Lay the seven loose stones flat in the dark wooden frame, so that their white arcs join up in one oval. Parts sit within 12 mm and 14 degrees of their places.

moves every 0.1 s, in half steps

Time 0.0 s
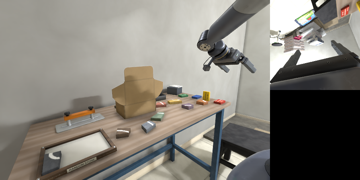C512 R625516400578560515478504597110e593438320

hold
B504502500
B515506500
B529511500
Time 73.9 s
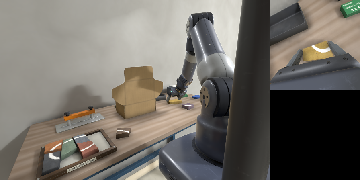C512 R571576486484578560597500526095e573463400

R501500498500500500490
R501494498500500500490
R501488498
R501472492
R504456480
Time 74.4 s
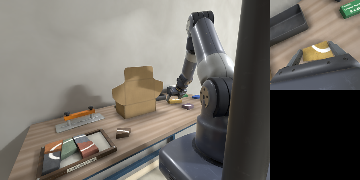C512 R571574485484578560597500526094e573462398

R506446462500494500500
R503450443500486500500
R501460438500484500500
R499476452500486500500
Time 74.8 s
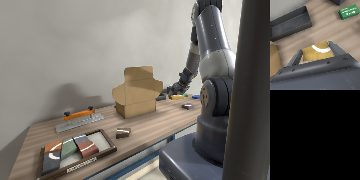C512 R572564475480578559594500533094e574453388

R500490472500492500500
R500496489
R499498497500498500500
hold
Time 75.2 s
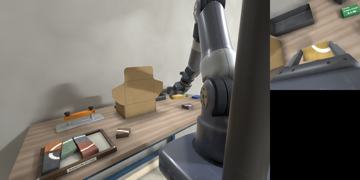C512 R572563472477578558593500537094e574452385

hold
R500496483502496501500
R497492463502488501500
R494488433500480500500
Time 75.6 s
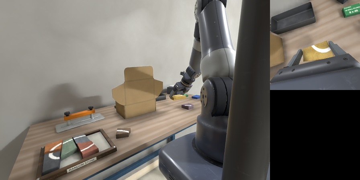C512 R571562468474578557591500541094e575450383

R488490409500472500500
R475492398500466500500
R461494397500464500500
R444494401500462500500
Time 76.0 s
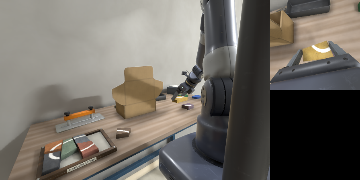C512 R566561448462578550579499561094e575445373

R431496407500462500500
R420498418498462499500
R413498425498464499500
R408498432500464500500
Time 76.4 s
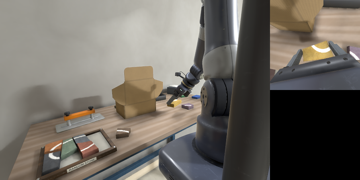C512 R552561431452579539562499579094e570442366

R405498435500462500500
R404498439500462500500
R405498440499464502500
R406498438499464502500
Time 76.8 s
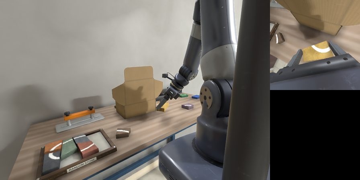C512 R529561416443579522535499594094e563440363

R409498437500464500500
R408498434500462500500
R409498435500462500500
R412500434499464502500
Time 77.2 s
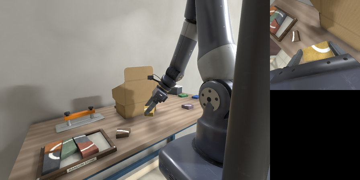C512 R509561402439579506508499600094e556440361

R413500432499464502500
R414498430500464500500
R416498429500464500500
R417498427499462502500
